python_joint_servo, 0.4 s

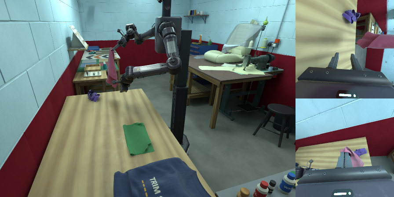R joints 58 41 -53 129 -67 -48 134, 500 -13 1250, 72 42 -56, 35 -91 -24, 2. L joints -11 49 -6 100 -56 4 98, 430 222 973, 34 -69 -64, 7 -66 75, 38. Torso joints 911. Base. Camera 267 1471 1463, -4 -91 -42, -100 4 0
right.servo_j([1.017, 0.707, -0.933, 2.258, -1.176, -0.843, 2.331])
right.gripper.move(0.002)
left.servo_j([-0.186, 0.863, -0.098, 1.737, -0.983, 0.069, 1.716])
left.gripper.move(0.038)
torso.move(0.911)
base.move(0.000, 0.000, 0.000)

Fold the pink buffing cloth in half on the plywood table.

right.servo_j([1.017, 0.707, -0.927, 2.265, -1.173, -0.845, 2.332])
left.servo_j([-0.194, 0.861, -0.092, 1.735, -0.981, 0.082, 1.715])
